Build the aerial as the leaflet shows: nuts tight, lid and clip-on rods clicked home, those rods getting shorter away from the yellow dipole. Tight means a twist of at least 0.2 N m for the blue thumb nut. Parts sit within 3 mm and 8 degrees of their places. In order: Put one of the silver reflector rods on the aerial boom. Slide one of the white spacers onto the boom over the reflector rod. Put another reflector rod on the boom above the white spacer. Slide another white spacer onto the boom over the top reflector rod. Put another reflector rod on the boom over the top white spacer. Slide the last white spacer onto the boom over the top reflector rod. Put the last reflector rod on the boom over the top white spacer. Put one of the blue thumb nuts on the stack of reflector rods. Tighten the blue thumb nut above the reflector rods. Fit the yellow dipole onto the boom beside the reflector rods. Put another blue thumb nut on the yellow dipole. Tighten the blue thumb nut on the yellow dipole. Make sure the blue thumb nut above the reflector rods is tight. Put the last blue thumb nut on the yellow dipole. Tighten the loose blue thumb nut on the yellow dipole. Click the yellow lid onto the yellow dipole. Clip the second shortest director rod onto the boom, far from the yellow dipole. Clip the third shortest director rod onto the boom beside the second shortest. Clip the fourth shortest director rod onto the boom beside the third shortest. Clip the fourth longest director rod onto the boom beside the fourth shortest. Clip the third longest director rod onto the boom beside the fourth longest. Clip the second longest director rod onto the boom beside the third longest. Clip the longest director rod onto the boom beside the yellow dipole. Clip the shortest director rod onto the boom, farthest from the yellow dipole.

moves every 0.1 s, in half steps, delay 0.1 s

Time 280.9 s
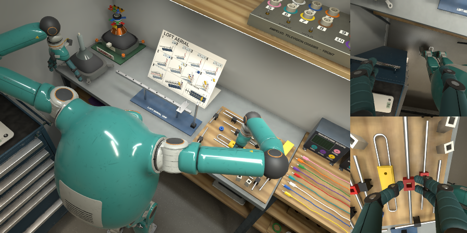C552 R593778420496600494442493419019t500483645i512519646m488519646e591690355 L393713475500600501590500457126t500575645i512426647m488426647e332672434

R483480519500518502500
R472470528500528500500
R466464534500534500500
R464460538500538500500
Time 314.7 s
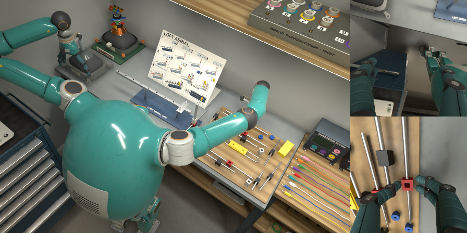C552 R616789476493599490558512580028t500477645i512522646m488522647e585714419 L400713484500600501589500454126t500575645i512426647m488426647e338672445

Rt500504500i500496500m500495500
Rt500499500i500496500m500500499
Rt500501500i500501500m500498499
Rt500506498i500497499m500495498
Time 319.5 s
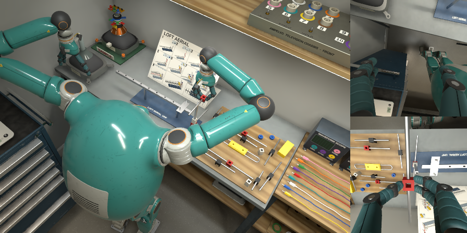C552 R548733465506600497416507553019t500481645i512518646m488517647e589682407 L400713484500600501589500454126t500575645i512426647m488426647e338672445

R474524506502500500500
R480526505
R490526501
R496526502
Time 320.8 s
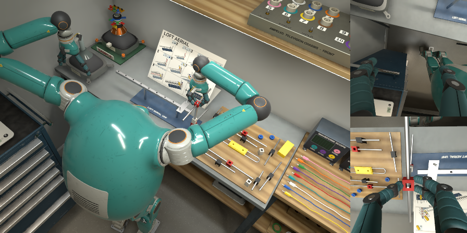C552 R542745466506600497416507553019t500481645i512518646m488517647e588688411 L400713484500600501589500454126t500575645i512426647m488426647e338672445

R500530500t500528485i500477489m500476489e502508502
R500536500t500529485i500476489e502510502
R500530500m500476489
R500518500
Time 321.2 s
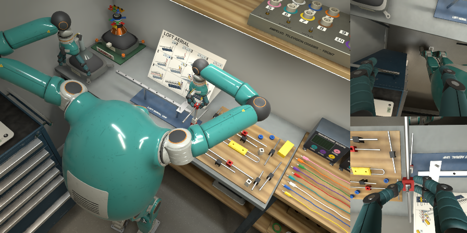C552 R542749466506600497416507553018t500482644i512517646m488516646e589689412 L400713484500600501589500454126t500575645i512426647m488426647e338672445

hold
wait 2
Rt500515494i500488495m500487495
Rt500499500i500499500m500499500
Rt500498500i500501500m500501500
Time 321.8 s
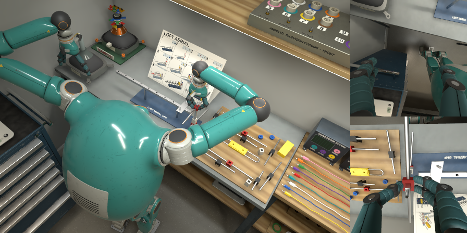C552 R542751466506600497416507553018t500482645i512517646m488516646e589690412 L400713484500600501589500454126t500575645i512426647m488426647e338672445

Rt500498500i500503500m500503500
Rt500498500i500504500m500504500
Rt500498500i500503500
hold
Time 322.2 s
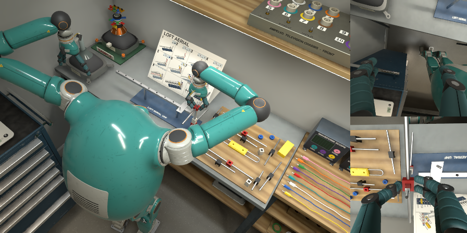C552 R542752466506600497416507553025t500478645i512520646m488520647e589690412 L400713484500600501589500454126t500575645i512426647m488426647e338672445

Ri500501500m500503500
R500490500t500499500i500501500
R500470500i500502501
R500452502t500499501
R500440502
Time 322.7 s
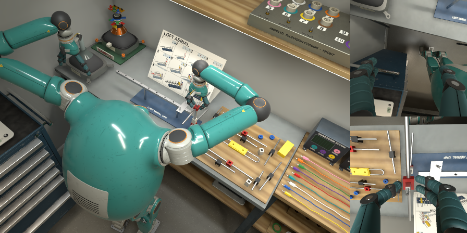C552 R542749466506600497416507553029t500477645i512522646m488523647e589689412 L400713484500600501589500454126t500575645i512426647m488426647e338672445

R500442500
R500452500t500499500
R502470500
hold
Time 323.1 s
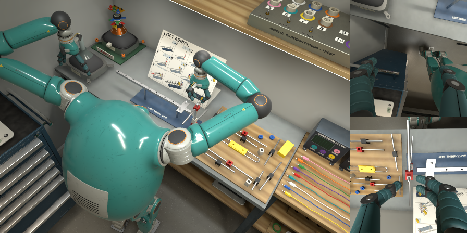C552 R542737466506600498416507554031t500476646i512523647m488523647e588684411 L400713484500600501589500454126t500575645i512426647m488426647e338672445

R500498500
hold
hold
R521502489500496500500
R545504479500490500500
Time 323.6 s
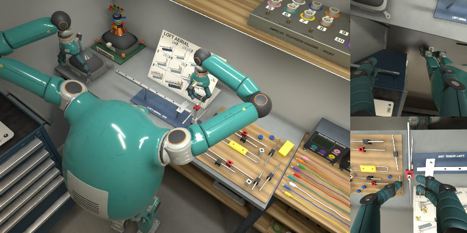C552 R542735466506600497416507554031t500475646i512523647m488523647e588683411 L400713484500600501589500454126t500575645i512426647m488426647e338672445

R570510468500484502500
R585518461500482502500e529504418
R591528457500480502500e525504411
R591538459500480502500
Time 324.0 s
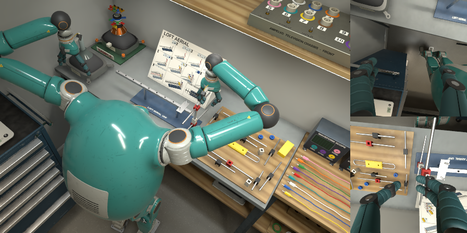C552 R556738459505600498411506545031t500475646i512523647m488523647e593684398 L400713484501600501589500454126t500575645i512426647m488426647e338672445

R589546459500480502500
R587548461500480502500
R587550459500480500500
R587550459500480500500
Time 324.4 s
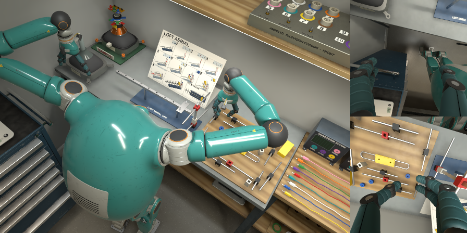C552 R575747451503600499405504530031t500475646i512523647m488523647e596687381 L400713484501600501589500454126t500575645i512426647m488426647e338672445

R587550459500480502500
R587550461502480502500
R588550461502480500500
R587550459500482500500
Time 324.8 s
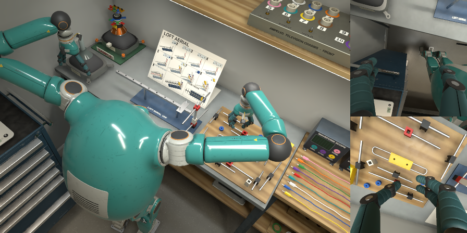C552 R594758442502600499401502516031t500475646i512523647m488523647e596689368 L400713484501600501589500454126t500575645i512426647m488426647e338672445

R587550459500482502500
R585550461500480502500e499502488
R580546463500480500500
R572540468502484500500
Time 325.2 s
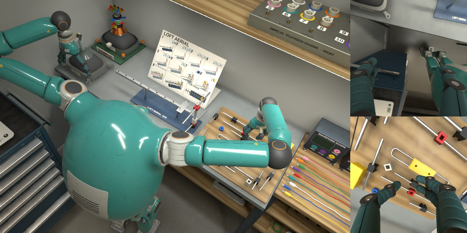C552 R613769433500600499400500502031t500475646i512523647m488523647e596690364 L400713484501600501589500454126t500575645i512426647m488426647e338672445

R554532475500488500500
R537522482500490500500
R519512491
R506504498
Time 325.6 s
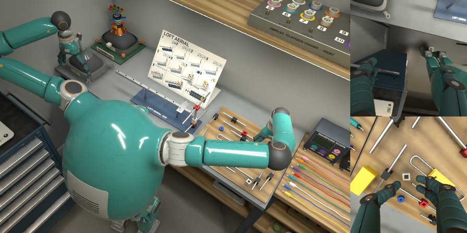C552 R625776427500600500400500492031t500475646i512523647m488523647e596692364 L400713484500600501589500454126t500575645i512426647m488426647e338672445

hold
hold
R498514500
R498528500
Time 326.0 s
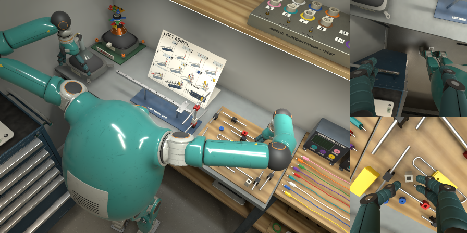C552 R626777427500600500400500491031t500475646i512523647m488523647e596693364 L400713484500600501589500454126t500575645i512426647m488426647e338672445

R498534498
R500530500
R500528500
R500526500
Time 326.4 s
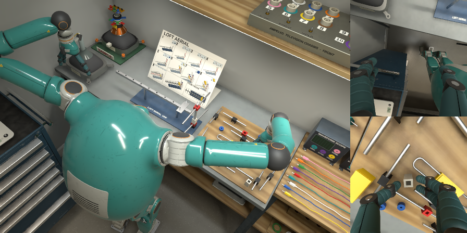C552 R626783427500600500400500491031t500475646i512523647m488523647e597695365 L400713484500600501589500454126t500575645i512426647m488426647e338672445

R500514500
R500504500
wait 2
Rt500505500i500494500m500495500
hold
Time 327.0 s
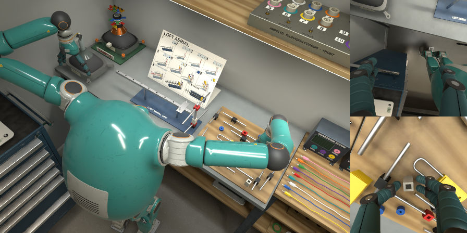C552 R626786427500600500400500491031t500475646i512523647m488523647e597697366 L400713484500600501589500454126t500575645i512426647m488426647e338672445

Rt500505500m500495500
Rt500505500i500496500m500495500
Rt500503499i500497499m500497499
Rt500503500i500498500m500497500
Rt500504499i500496499m500497499
